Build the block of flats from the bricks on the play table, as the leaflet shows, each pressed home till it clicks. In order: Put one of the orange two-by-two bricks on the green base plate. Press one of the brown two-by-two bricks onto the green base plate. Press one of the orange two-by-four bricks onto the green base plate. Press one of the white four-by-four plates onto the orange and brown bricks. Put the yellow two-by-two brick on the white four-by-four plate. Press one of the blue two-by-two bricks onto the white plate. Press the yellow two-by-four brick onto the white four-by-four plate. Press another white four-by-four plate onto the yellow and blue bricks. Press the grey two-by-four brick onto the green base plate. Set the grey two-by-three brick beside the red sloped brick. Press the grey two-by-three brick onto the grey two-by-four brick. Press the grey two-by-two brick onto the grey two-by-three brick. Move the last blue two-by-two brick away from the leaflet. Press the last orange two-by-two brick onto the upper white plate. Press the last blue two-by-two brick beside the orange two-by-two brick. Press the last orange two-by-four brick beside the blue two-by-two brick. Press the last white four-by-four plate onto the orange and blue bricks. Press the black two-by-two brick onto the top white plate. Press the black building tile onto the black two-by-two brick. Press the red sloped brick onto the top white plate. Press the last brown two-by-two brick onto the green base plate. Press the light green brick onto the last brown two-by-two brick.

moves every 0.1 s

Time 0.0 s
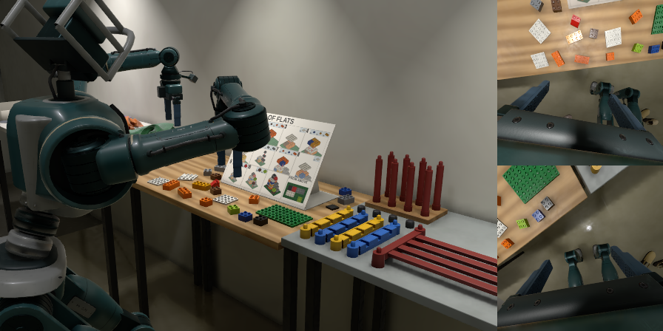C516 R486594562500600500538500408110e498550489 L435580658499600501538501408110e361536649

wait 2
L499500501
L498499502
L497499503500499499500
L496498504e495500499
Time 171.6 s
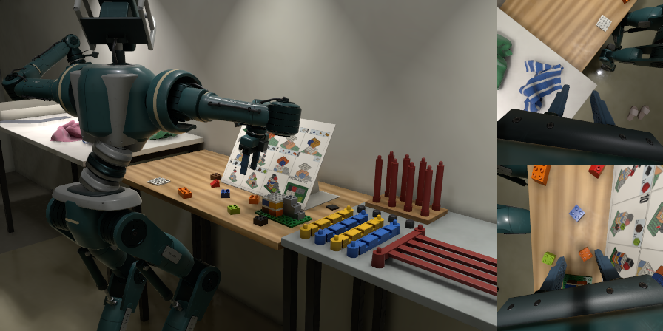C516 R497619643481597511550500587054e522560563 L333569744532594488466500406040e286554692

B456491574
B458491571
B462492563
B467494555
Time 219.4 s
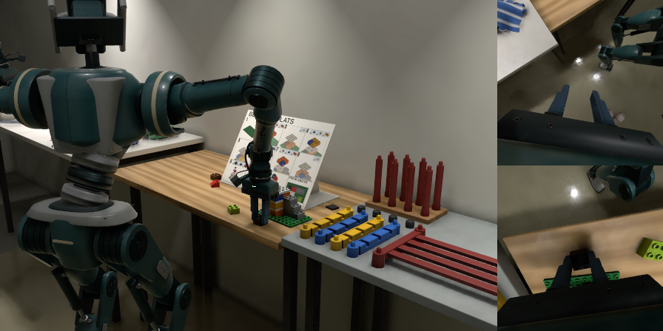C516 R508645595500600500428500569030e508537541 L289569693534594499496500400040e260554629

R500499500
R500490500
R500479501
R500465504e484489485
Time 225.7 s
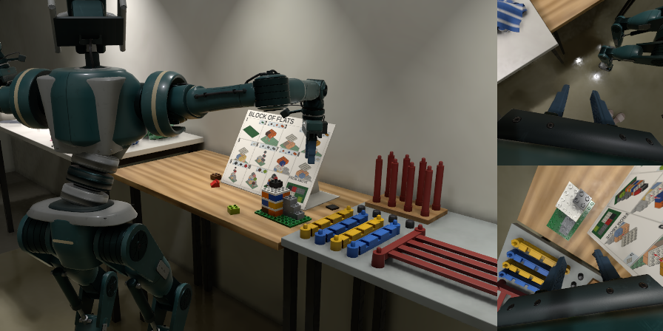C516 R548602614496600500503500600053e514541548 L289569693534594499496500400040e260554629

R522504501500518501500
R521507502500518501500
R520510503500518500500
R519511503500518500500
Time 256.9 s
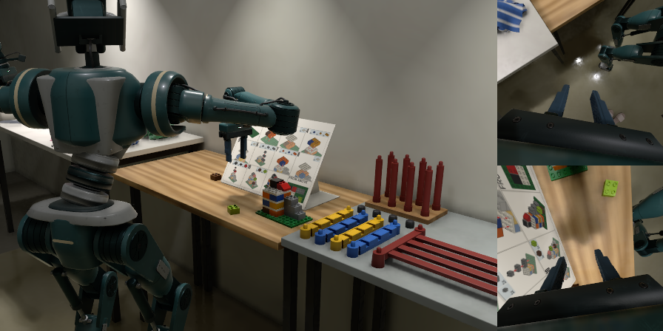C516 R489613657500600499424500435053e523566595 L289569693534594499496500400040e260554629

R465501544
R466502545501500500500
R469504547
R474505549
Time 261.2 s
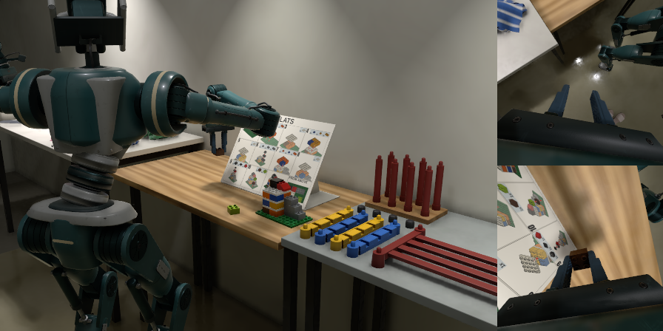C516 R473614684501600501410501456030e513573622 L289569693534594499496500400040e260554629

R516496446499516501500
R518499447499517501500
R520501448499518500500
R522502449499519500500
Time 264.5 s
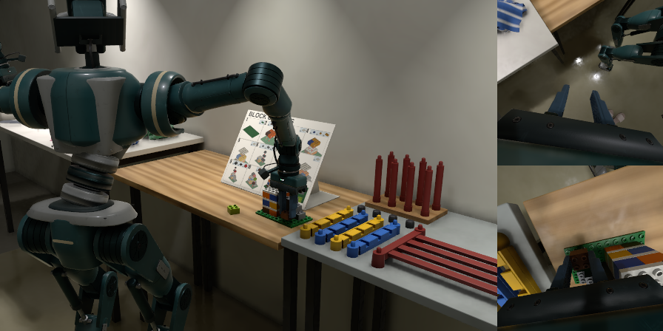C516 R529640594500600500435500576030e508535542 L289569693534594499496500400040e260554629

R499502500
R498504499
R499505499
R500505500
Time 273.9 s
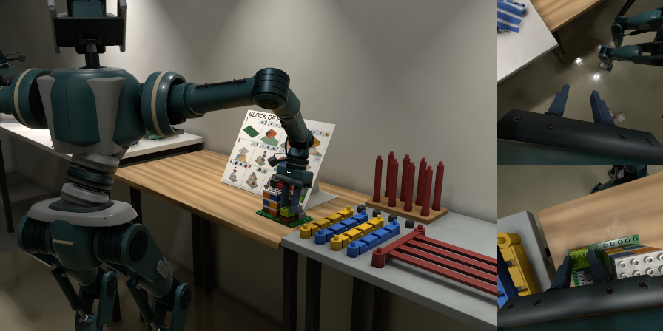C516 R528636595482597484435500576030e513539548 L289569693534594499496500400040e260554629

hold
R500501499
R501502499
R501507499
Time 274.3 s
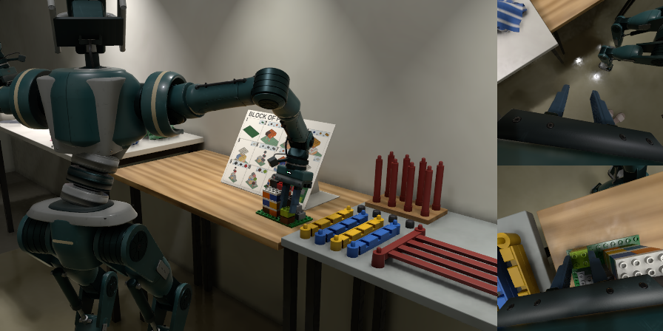C516 R528636594482597485435500576030e513539548 L288569693534594499496500400040e260554629

R500511500
R500511500
R500510500
R500506500
R500501500
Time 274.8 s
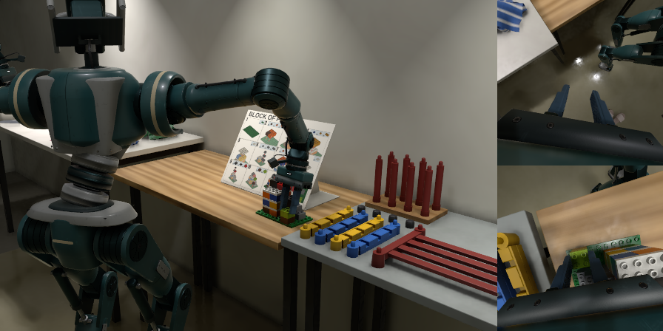C516 R528637594481597484435500576030e513539549 L288569693534594499496500400040e260554629

hold
R500500500
hold
hold
R500500500500500500510
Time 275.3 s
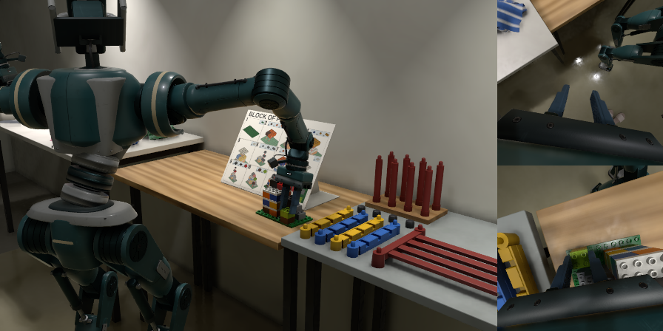C516 R528637594482597484435500576030e513539548 L289569693534594499496500400040e260554629

hold
hold
hold
R500494500
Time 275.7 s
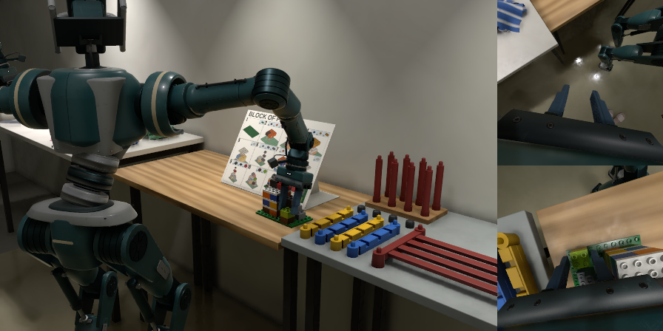C516 R528637594481597484435500576040e513539548 L289569693534594499496500400040e260554629

R500483500
R500470500e491494488
R501458500e488491485
R501453501500500500540e487490485
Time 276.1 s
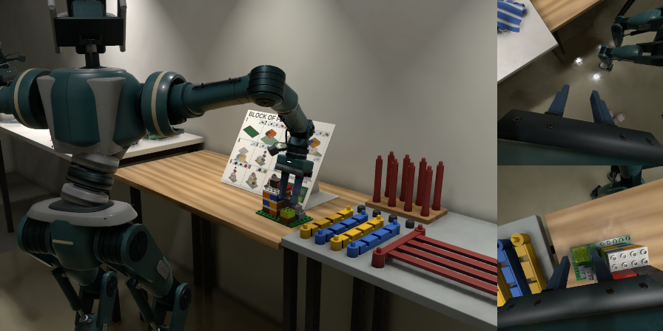C516 R528625594482597485435500576040e510536544 L289569693534594499496500400040e260554629

R501451501500500500540e488491487
R502451501499500500540
R503452500499500500540
R502458500500500501540
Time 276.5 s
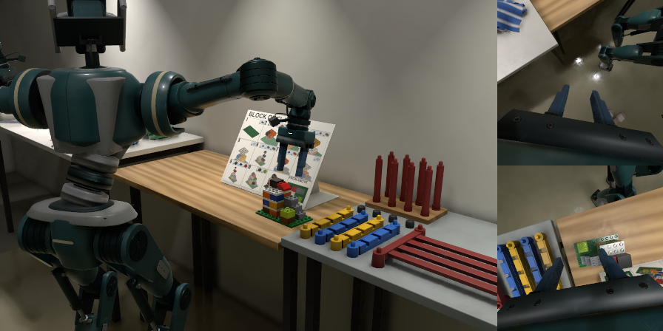C516 R529604595482597484435501576071e505532539 L289569693534594499496500400040e260554629

R499465500500500501539
R498474500
R498484500
R499491500
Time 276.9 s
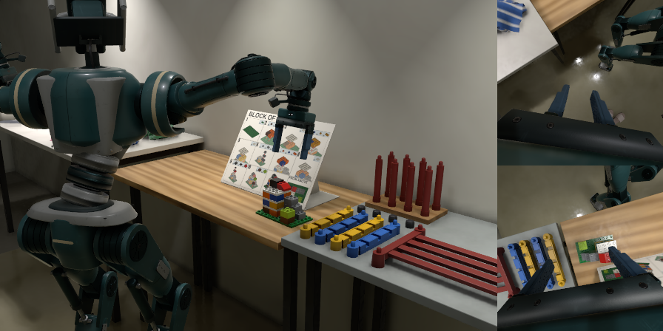C516 R528592595482597484435500576107e503530538 L289569693534594499496500400040e260554629

hold
hold
hold
hold
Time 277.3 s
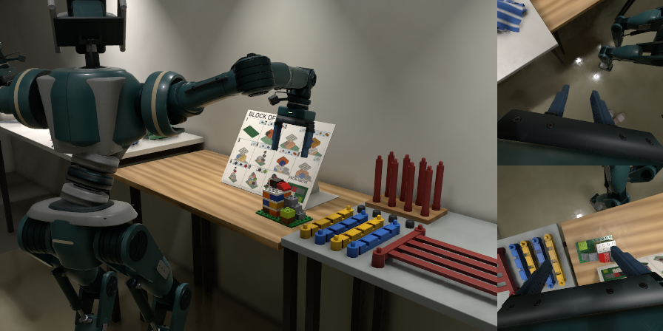C516 R528591595481597484435500576110e503530538 L289569693534594499496500400040e260554629

hold
hold
hold
hold
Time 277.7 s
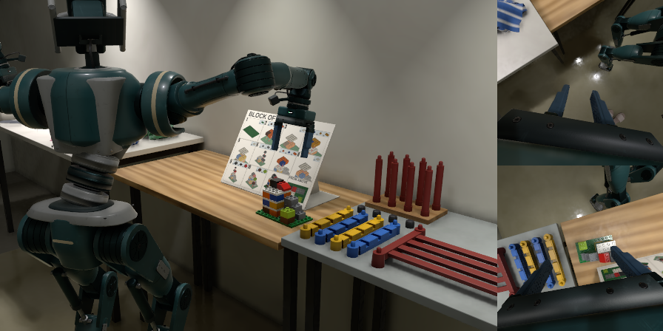C516 R528592595481597484435500576110e503530538 L289569693534594499496500400040e260554629

hold
hold
hold
hold
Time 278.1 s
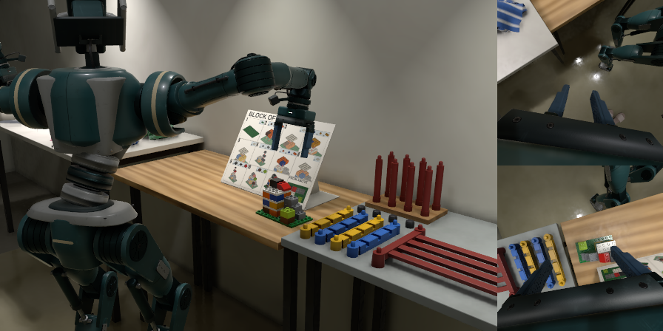C516 R528592595481597484435500576110e503530538 L289569693534594499496500400040e260554629

done
